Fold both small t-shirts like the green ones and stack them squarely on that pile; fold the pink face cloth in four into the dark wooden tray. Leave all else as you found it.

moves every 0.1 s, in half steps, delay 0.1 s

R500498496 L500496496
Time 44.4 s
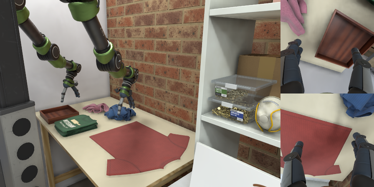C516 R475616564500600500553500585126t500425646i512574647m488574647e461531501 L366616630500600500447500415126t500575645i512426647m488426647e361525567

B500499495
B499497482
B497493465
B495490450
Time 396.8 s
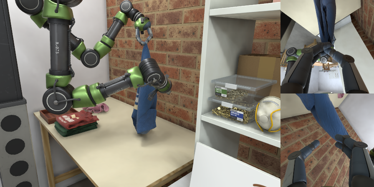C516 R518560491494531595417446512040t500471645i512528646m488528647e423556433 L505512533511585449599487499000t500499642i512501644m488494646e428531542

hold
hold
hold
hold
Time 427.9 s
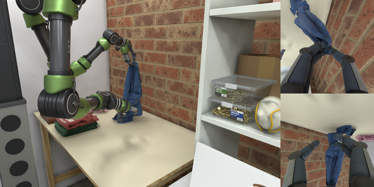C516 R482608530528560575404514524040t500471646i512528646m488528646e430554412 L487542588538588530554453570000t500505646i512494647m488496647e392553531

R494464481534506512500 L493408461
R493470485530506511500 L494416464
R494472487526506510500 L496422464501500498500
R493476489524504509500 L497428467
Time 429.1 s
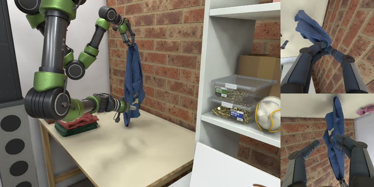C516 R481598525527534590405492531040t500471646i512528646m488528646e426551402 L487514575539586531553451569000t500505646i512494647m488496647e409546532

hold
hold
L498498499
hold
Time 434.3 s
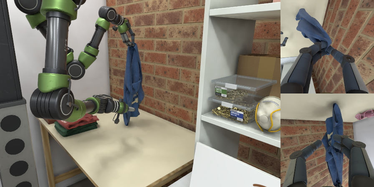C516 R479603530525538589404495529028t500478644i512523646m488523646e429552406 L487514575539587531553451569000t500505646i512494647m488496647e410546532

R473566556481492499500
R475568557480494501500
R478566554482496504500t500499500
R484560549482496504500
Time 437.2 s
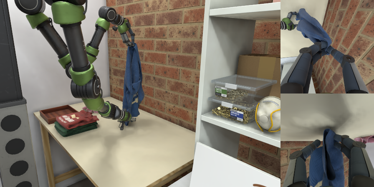C516 R478638571513557581401500517034t500474646i512525646m488525647e441553462 L487514575539587531553451569000t500505646i512494647m488496647e410546532

hold
hold
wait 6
Rt500505500i500495500m500495500
hold
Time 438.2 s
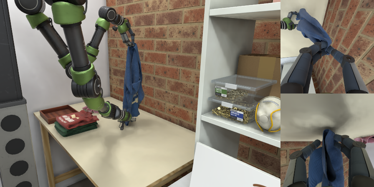C516 R478638572513557581401500516034t500474646i512525646m488525647e441552463 L486514575539587531553451569000t500505646i512494647m488496647e410546532

Rt500506500m500495500
Rt500506500i500495500m500495500
Rt500505500i500495500m500495500
Rt500506500m500495500
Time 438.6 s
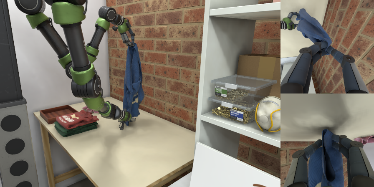C516 R478638572513557581401500516021t500481646i512519646m488519647e441552463 L487514575539587531553451569000t500505646i512494647m488496647e410546532

Rt500506500i500495500m500495500
Rt500506500i500495500m500495500
Rt500506500i500495500m500495500
Rt500506500i500495500m500495500
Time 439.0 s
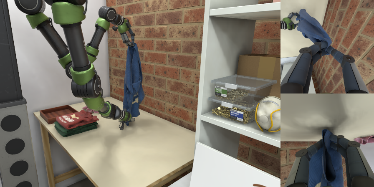C516 R478638572513557581401500516008t500488646i512513647m488513647e441552463 L486514575539587531553451569000t500505646i512494647m488496647e410546532

Rt500506500i500495500m500495500
Rt500506500i500495500m500495500
Rt500506500i500495500m500494500
Rt500506499i500494499m500494499
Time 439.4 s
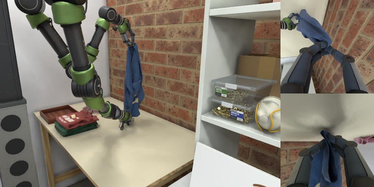C516 R478638572513557581401500516000t500493646i512509647m488509647e441552463 L486514575539587531553451569000t500505646i512494647m488496647e410546532

Rt500503499i500493499m500492499
Ri500492499m500492498
hold
Rt500512495i500493497m500492496
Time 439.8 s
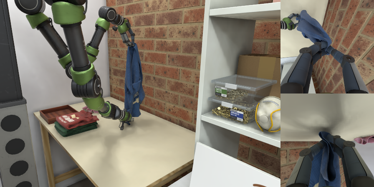C516 R478638572513557581401500516000t500492648i512506648m488506648e441552463 L486514575539587531553451569000t500505646i512494647m488496647e410546532

Rt500524487i500484491m500483491
Rt500534478i500476485m500475485
Rt500535476i500474484m500473484
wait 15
R504484484496500499500 L494502498
R508468471495500496500 L489508500
R513454458493500495500 L485512501499500502500
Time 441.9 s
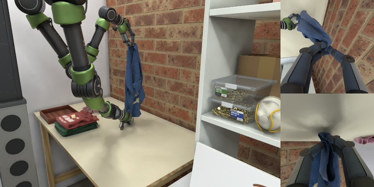C516 R478638572513558581401500516000t500494646i512506647m488505647e441553462 L486514575539587531553451569000t500505646i512494647m488496647e409546532

R514446452494500493500 L483514500
R516442446491500495500 L481514499
R518438445491500495500 L480516501497500501500
R520434441489500494500 L479518505497500503500
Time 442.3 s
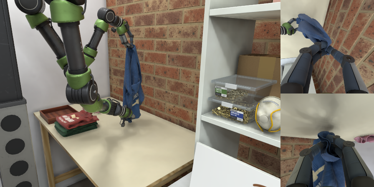C516 R480630564515561578401504516000t500494646i512506647m488505647e439556449 L484516575538587531553452569000t500505646i512494647m488496647e407547532

R521430437490500492500 L476522506
R523426432486500491500 L475524506499500504500
R527422427486500491500 L473526505
R529418421484498490500 L470528506499500504500
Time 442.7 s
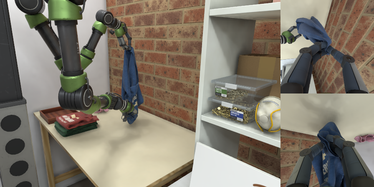C516 R483621556517564575402507516000t500494646i512506647m488505647e436557437 L481519576537588529554454570000t500505646i512494647m488496647e403549532

R532416418482498491500 L468530507497500503500
R534412414480496491500 L467534509497500503500
R537410411478496490500 L465536508497500503500
R540408408478494490500 L464538510499500504500
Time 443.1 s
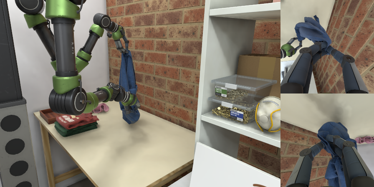C516 R489606541520571567402514514000t500494646i512506647m488505647e433557425 L476525578536589528555456571000t500505646i512494647m488496647e397551531

R541408406476492489500 L462538511499500504500
R543408407474492490500 L462540511497500503500
R542408409471490492500 L461542513497500503500
R541412411471490492500 L461542513497500503500
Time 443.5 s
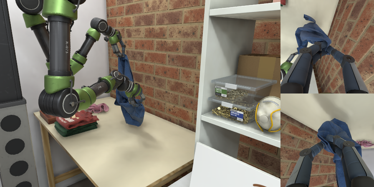C516 R496591526521578558403521507000t500494646i512506647m488505647e428555418 L470531580534590527556458571000t500505646i512494647m488496647e389554530

R543414413472488494500 L461542513499500504500
R542420415472488494500 L464540512499500504500
R540422419472488494500 L464540512499500504500
R539428423472488496500 L466538511
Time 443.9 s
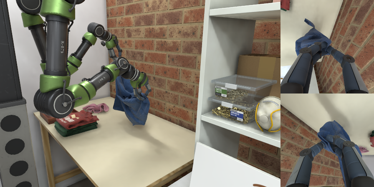C516 R503577512521586547403525498000t500495646i512506647m488505647e424555419 L464539582532591525557460572000t500505646i512494647m488496647e382556528

R538432427474488497500 L466536511
R536438432475486497500 L469534510497500501500
R532442437475488497500 L471532510
R530446443477488498500 L473530509497500503500
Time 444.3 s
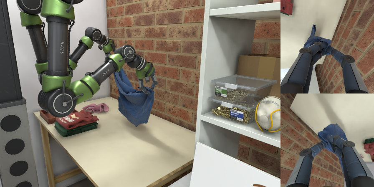C516 R510567499520591535404526487000t500495646i512505647m488505647e425556424 L459545584531592525557461572000t500505646i512494647m488496647e375557525

R529450445478488501500 L473528509
R529454449480488501500 L476526508
R526458452480490501500 L478524507
R517472466 L483518505
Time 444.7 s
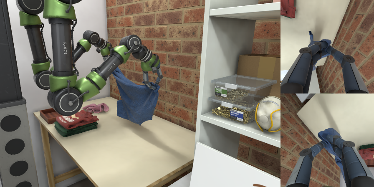C516 R515558490518595525405524478000t500495646i512505647m488505647e430557430 L455550586530593523558463573000t500505646i512494647m488496647e370557523

L489510502
R503492492
hold
hold
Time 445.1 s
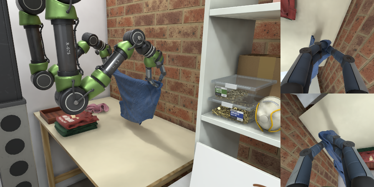C516 R517555486517596520406522474000t500495646i512505647m488505647e434557433 L453552586530593523558463573000t500505646i512494647m488496647e368557521

hold
hold
hold
hold
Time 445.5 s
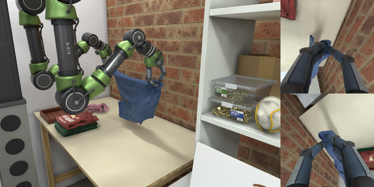C516 R518555486517597520406522474000t500495646i512505647m488505647e434557433 L453552586530593523558463573000t500505646i512494647m488496647e368557521

hold
hold
hold
B496492500
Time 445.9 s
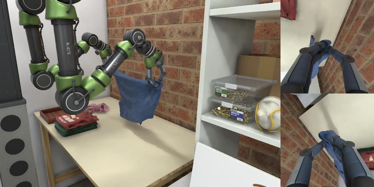C516 R518555486517596520406522474000t500495646i512505647m488505647e434557433 L453552586530593523558463573000t500505646i512494647m488496647e368557521

B488479500
L498496493 B481467500
B477460500
B477459500
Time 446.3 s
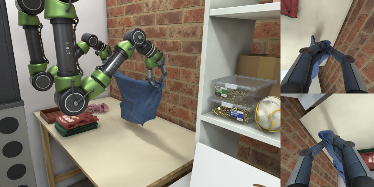C516 R519555480517597519406522474000t500495646i512505647m488505647e435557424 L454553580530593523558464573000t500505646i512494647m488496647e369557512

B481467500
B489482500
hold
hold
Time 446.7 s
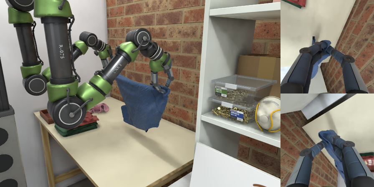C516 R522555458517596521406522474000t500495646i512505647m488505647e438557408 L458551558530592524558462572000t500505646i512494647m488496647e372557496

hold
R501500498
hold
hold
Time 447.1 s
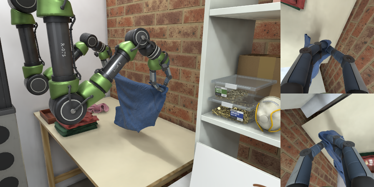C516 R521555464517597519406522474000t500495646i512505647m488505647e438557409 L456553565530593523558464573000t500505646i512494647m488496647e372557497

hold
hold
hold
hold
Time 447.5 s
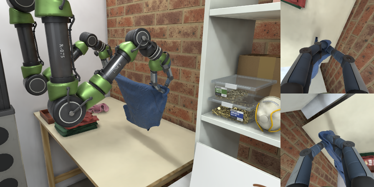C516 R521555460517596520406522474000t500495646i512505647m488505647e438557408 L457552561530592524558463573000t500505646i512494647m488496647e372557496

hold
hold
hold
hold
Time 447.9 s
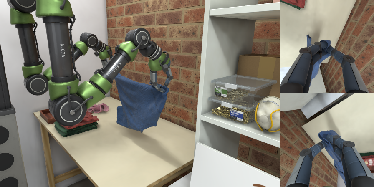C516 R521555462517597520406522474000t500495646i512505647m488505647e438557408 L457552563530593523558463573000t500505646i512494647m488496647e372557497

hold
hold
hold
hold
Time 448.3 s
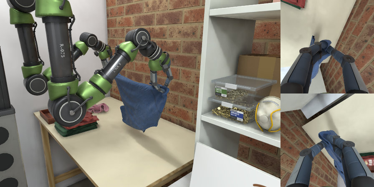C516 R521555461517596520406522474000t500495646i512505647m488505647e438557408 L457552562530593523558463573000t500505646i512494647m488496647e372557497

hold
hold
hold
hold
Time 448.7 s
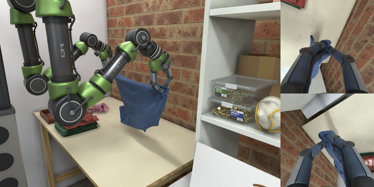C516 R521555462517596520406522474000t500495646i512505647m488505647e438557408 L457552562530593523558463573000t500505646i512494647m488496647e372557497

hold
hold
hold
hold
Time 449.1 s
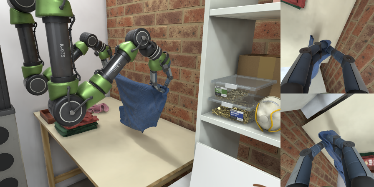C516 R521555462517596520406522474000t500495646i512505647m488505647e438557408 L457552562530593523558463573000t500505646i512494647m488496647e372557497

hold
hold
hold
hold
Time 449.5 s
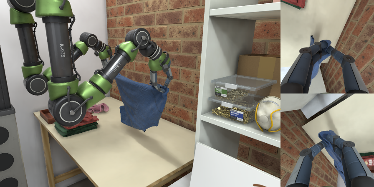C516 R521555462517596520406522474000t500495646i512505647m488505647e438557408 L457552562530593523558463573000t500505646i512494647m488496647e372557497

hold
hold
hold
hold
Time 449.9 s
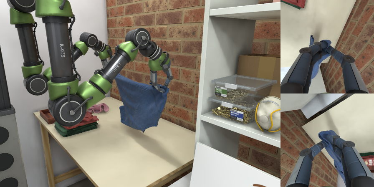C516 R521555462517596520406522474000t500495646i512505647m488505647e438557408 L457552562530593523558463573000t500505646i512494647m488496647e372557497

hold
R485510484499500502500 L493510489
R469522469 L487522478
R458534459497500503500 L483534470
R455540456497500503500 L483538470
R458544457497500503500 L486544474
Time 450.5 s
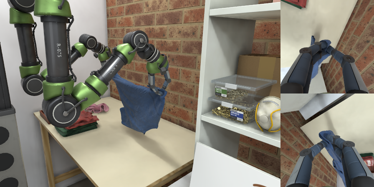C516 R518558458516597519406521474000t500495646i512505647m488505647e432557405 L456555560530593523558463573000t500505646i512494647m488496647e368557494

R465550462497500503500 L491550478
R473558469497500503500 L496558482
R481566476 L501566485
R494576487499500502500 L507574492
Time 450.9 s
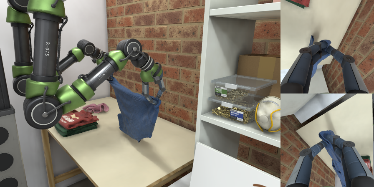C516 R512566452514597518405519473000t500495646i512505647m488505647e421555399 L454563556530593523558463573000t500505646i512494647m488496647e361556490

R505584498 L516582502
R518590509 L526590512
R526592516 L537594522
R537590526 L546592532
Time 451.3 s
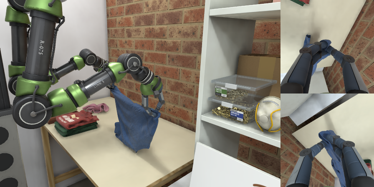C516 R512579451513598517405517473000t500495646i512505647m488505647e416553397 L456576556530593523558463573000t500505646i512494647m488496647e358556489

R545586534501500498500 L554590539503500499500
R551582540503500497500 L561584544503500497500
R556576544504500495500 L564582547504500495500
R559572547505500493500 L567576548504500495500
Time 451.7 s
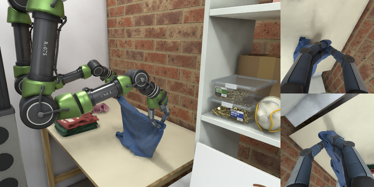C516 R519594456513598518405518473000t500495646i512505647m488505647e421555399 L465591562530592524558462573000t500505646i512494647m488496647e364557492

R560570546 L565574549504500495500
R556566544504500495500 L564570547504500495500
R553564541504500495500 L558568545504500495500
R548560539504500495500 L555564542504500495500
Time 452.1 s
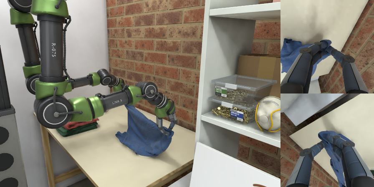C516 R529606464516597519406521474000t500495646i512505647m488505647e430556404 L476604570532591526557460572000t500505646i512494647m488496647e374557498

R544556536504500495500 L550560538504500495500
R540552532504500495500 L547556534504500495500
R536548528 L544552531
R533544525503500497500 L540548530503502497500
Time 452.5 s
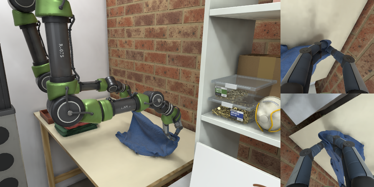C516 R537616470518596521406523474000t500495646i512505647m488505647e437557408 L485615577534590528555457571000t500505646i512494647m488496647e384556504

R532540524503500497500 L539544527503500497500
R530538522501500496500 L535540526503500497500
R528534521501500496500 L532536523501500496500
R518524515 L522524515
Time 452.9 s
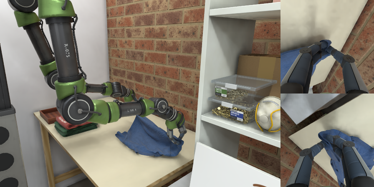C516 R543623474520595523407525474000t500495646i512505647m488505647e443557412 L492623582536589529555455570000t500505646i512494647m488496647e393553510

L510512508
hold
R498498499501500498500
hold
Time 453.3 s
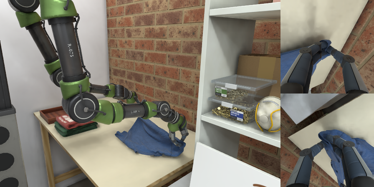C516 R545626476520595523407526475000t500495646i512505647m488505647e446557414 L495626584537588529555454570000t500505646i512494647m488496647e397552512

L498498499
hold
hold
B504501500
